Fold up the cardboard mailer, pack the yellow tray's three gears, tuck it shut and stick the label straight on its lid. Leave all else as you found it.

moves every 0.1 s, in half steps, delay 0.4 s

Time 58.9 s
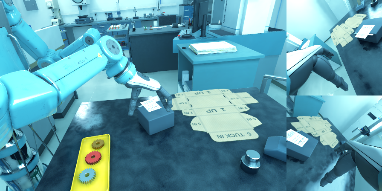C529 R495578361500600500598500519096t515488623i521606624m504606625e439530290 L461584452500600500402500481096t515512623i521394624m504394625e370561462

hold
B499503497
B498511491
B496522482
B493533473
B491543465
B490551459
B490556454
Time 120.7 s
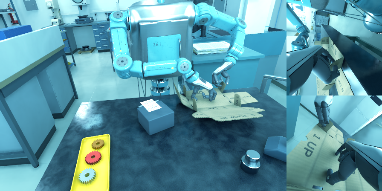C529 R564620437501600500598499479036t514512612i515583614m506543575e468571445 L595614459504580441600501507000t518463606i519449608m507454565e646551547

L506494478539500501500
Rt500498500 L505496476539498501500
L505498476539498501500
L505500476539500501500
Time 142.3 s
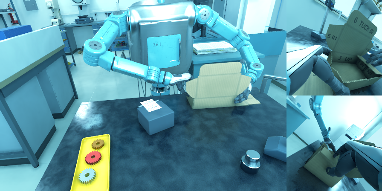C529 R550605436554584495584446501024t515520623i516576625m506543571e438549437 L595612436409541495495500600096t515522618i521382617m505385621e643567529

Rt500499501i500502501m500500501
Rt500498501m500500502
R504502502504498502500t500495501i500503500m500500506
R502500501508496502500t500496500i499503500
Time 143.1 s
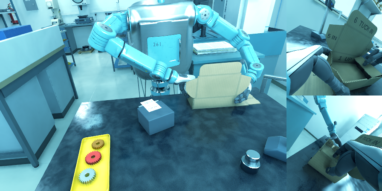C529 R550608436537593502593463502027t515518625i516577626m506543572e451532431 L595612437409541495495500600096t515522618i521382617m505385621e643567529

Ri500500499
Ri500499499
hold
hold
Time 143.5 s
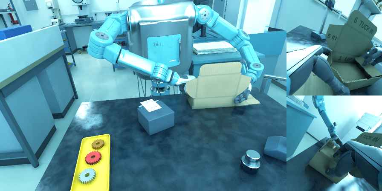C529 R550608436537592511593463502030t515516624i515579626m506543574e447540432 L594612436409541495495500600096t515522618i521382617m505385621e643567529

hold
Re494516504
Ri501498501
Re487530509
Re484542515
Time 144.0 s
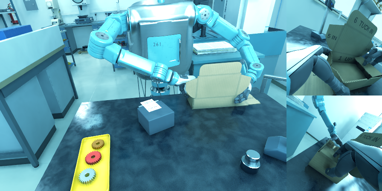C529 R550608436537592511593463502030t515516624i515579625m506543574e447540432 L594612436409541495495500600096t515522618i521382617m505385621e643567529

Re482550518
Re485554522
Ri500499500e487560527
Re490564531
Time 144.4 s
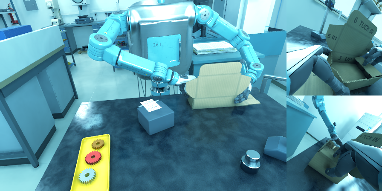C529 R550608436537592511593463502030t515516624i515578625m506543574e445544433 L595612436409541495495500600096t515522618i521382617m505385621e643567529

Re494566535
Re500566538
Re504560538
hold
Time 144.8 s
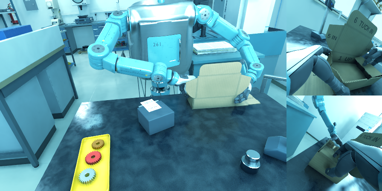C529 R550608436537592511593463502029t515516624i515578626m506543574e442555438 L594612436409541495495500600096t515522618i521382617m505385621e643567529

hold
hold
R502508501498500514500t500501500
R504514502494502530500t500505500
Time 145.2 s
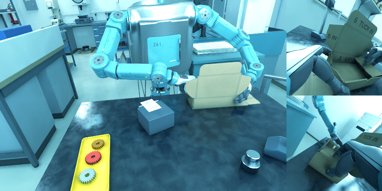C529 R550608435537592511593463502029t515516624i515578626m506543574e441569446 L594612436409541495495500600096t515522618i521382617m505385621e643567529

R505516503491502538500
R506514501488502539500
R504512500489502537500t500504500
R502510501490502535500
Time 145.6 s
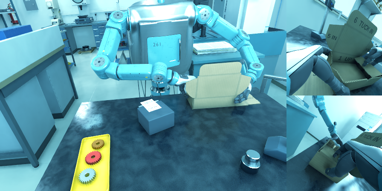C529 R550609436533594510594466502029t515516624i515578626m506543574e442569446 L594612436409541495495500600096t515522618i521382617m505385621e643567529

R501508503492500534500t500503500
R500506500498500532500t500503499i500495499
R498506499499500530500t501512497i501484497m500500498
R498504499499500529500t502522494i503475494m500500497
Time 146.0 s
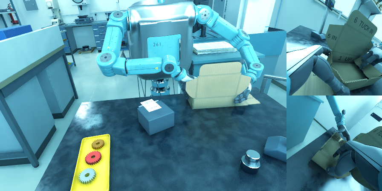C529 R550612435507600503600493502024t515521624i515577626m506543574e452564440 L594612436409541495495500600096t515522618i521382617m505385621e643567529

R497504501500500527500t502525493i503476494m500500497
R497502501500498522500t502526492i503478494m500500497
R497502501498498517500m500500497
R497502501498500513500t501522493m500500497
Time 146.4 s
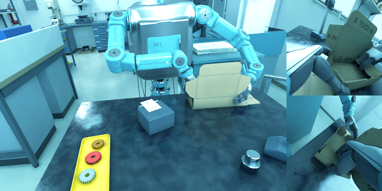C529 R549613435483599499599517501019t516524624i515574625m506543573e462559437 L594612437409541495495500600096t516522618i521382617m505385621e643567529

R497500501m500500497
R497498501501500503500
Rm500500497
hold
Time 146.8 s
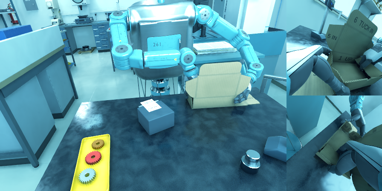C529 R548614436468595499595532502013t516528623i517569624m506544569e470556437 L594612437409541495495500600096t516522618i521382617m505385621e643567529

hold
R497502501501498498500t501515496i500484496m500501498
R497504501501498494500t501511498i500488498
R497502501500500491500t501508499i500490499
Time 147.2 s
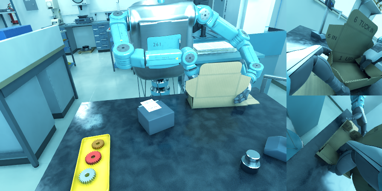C529 R548613436464593499593536501012t516529622i517569624m506544566e471555436 L594612437409541495495500600096t516522618i521382617m505385621e643567529

R496498498502500487500t501507499i501492499
R496494498501500480500t501506499i501492499
R496492500501500471500t500505499i500493499
R493488501501500465500 Lt499497501
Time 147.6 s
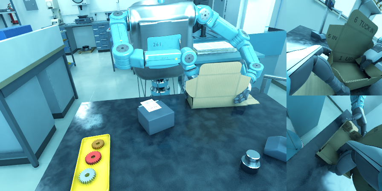C529 R548614436466594499594534502013t516529622i516570624m506545563e470556436 L594612437409541495495500600096t516522618i521382617m505385621e643567529

R492486498501500461500t500506499i500494499
R492488498502500459500t501506499i501494500
R494490499501500461500i501495500 Lt499498501
R493494501501500461500
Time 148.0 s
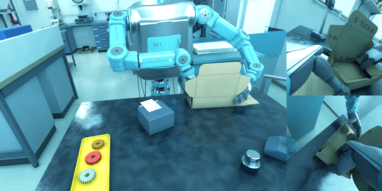C529 R547613436479598499598521502017t516526623i516572624m506545563e462558437 L594612436409541495495500600096t516522618i521382617m505385621e643567529

R493498501501500461500
R494502499500500462500
R496504500500500467500i500496500
R500508500 Lt501497501
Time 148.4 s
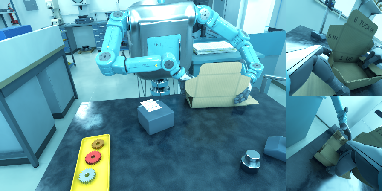C529 R547611436507600500600493502021t516523624i515573625m506545563e448564441 L594612436409541495495500600096t516522618i521382617m505385621e643567529

R503512499500500496500
R504512500499500506500
R505510503501500512500 L496500500500500500500t500496502
R505512503500500513500
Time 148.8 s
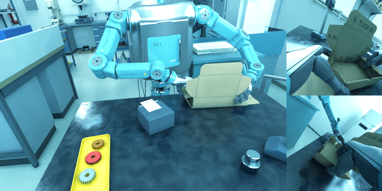C529 R546611436532595501595468502022t516521624i516572625m506545563e438569447 L595612436409541495495500600096t515523617i521382617m504385620e643567529

R504516502499500515500 Lt501495502m500503501
R502518501500500513500
R502520501501500512500
R499522502
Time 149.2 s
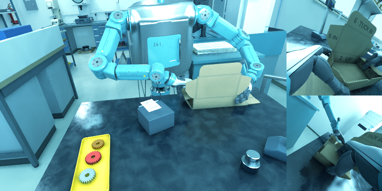C529 R546613435531595500595469502022t516522624i515572625m506545563e439570447 L595612436409541495494500600096t515523617i521382617m504385620e643567529

R499522502t500509499i501495499 Lm500503501
hold
hold
Rt500516497i501490498m500500502
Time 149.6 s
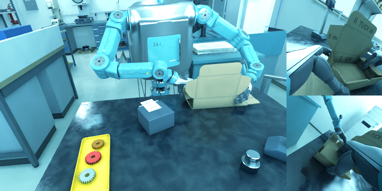C529 R547613435524597499597476502021t516522624i515572625m506545562e442569446 L595612436409541495494500600096t515522617i520382617m504385620e643567529

Rt501525493i502481495
Rt502529491i503478493m500500501
Rt502530491i503478493
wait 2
R499524502504498506500
R499526502
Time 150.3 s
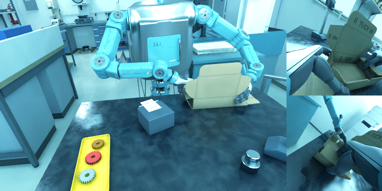C529 R547613435524597499597476502018t516522624i516567624m506545562e442569446 L595612436409541495494500600096t515522617i520382617m504385620e643567529

R499528502503500508500
R499532502504500511500
R499534502504498515500
R499538502504498515500
R499538502505500513500
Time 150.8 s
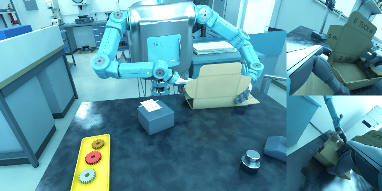C529 R547613435524597499597476502018t516522625i517566623m506545562e442569446 L595612436409541495494500600096t515522617i520382617m504385620e643567529

hold
hold
R499528502t501527492i501484496m500501501
R497516501505498509500t501523494i500489498
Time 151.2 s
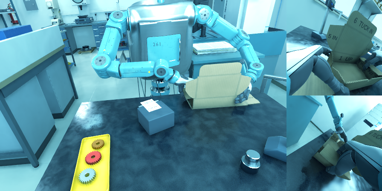C529 R547613435521598498598479502017t516522625i517565623m506544562e443568445 L595612437409541495494500600096t515522617i520382617m504385620e643567529

R496506503504498500500t500519496i500492499
R496496503506500492500t500516496i500493499 Lt501496502
R496492503504500482500t500514497i501493499 L497500501
R497492501502498477500t500513497i501494499
R498500499501500485500t500512498
